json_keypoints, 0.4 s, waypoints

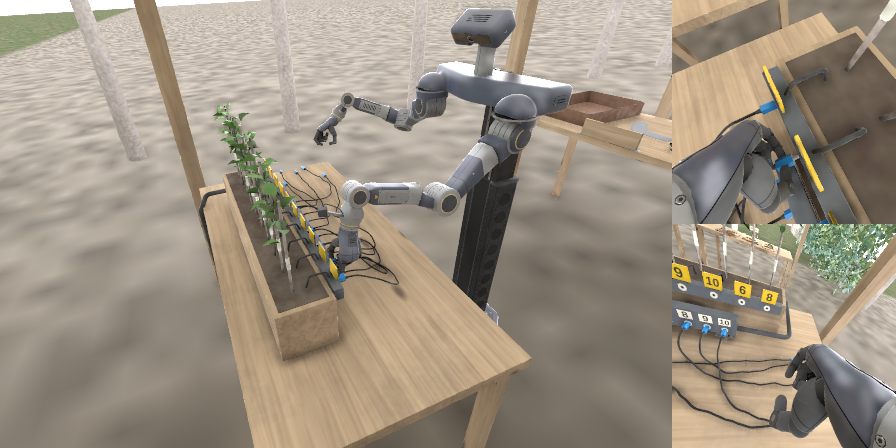R 423 -544 220, 10 28 -96, 94 -35 0, 16, tips 17 25 106, 17 69 107, 7 44 74, -10 40 66, -21 39 60. L 707 205 148, 32 -49 -81, -1 -85 52, 3, tips 18 -33 106, 18 -58 108, 7 -45 63, -10 -43 56, -22 -42 51. Base. Camera 1003 1019 854, -30 -78 -55, -92 39 -5
{"right": {"points": [410.8, -577.2, 334.9, 406.1, -537.7, 220.3, 439.8, -550.2, 220.2], "thumb": [17.1, 25.4, 106.1], "index": [17.2, 68.7, 107.2], "middle": [6.6, 43.9, 74.2], "ring": [-10.1, 39.9, 66.0], "little": [-21.5, 38.7, 59.7]}, "left": {"points": [668.1, 264.6, 244.6, 706.4, 195.3, 153.7, 706.6, 215.1, 141.6], "thumb": [17.5, -33.3, 106.3], "index": [18.3, -58.2, 108.1], "middle": [6.6, -44.7, 62.7], "ring": [-9.9, -43.4, 55.7], "little": [-21.8, -41.9, 50.9]}, "base": [0.0, 0.0, 0.000]}

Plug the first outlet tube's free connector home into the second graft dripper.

{"right": {"points": [411.0, -577.9, 334.4, 406.5, -538.2, 219.8, 440.2, -550.7, 219.8], "thumb": [17.0, 25.2, 106.0], "index": [17.0, 69.4, 107.8], "middle": [6.6, 43.0, 73.3], "ring": [-10.2, 39.8, 66.0], "little": [-21.2, 38.7, 59.6]}, "left": {"points": [672.6, 264.7, 245.0, 711.3, 196.8, 153.3, 711.6, 213.9, 142.9], "thumb": [18.6, -42.0, 101.6], "index": [20.3, -47.7, 102.7], "middle": [6.6, -44.7, 63.1], "ring": [-10.1, -42.7, 55.5], "little": [-21.4, -41.9, 50.9]}, "base": [0.0, -0.1, 0.000]}
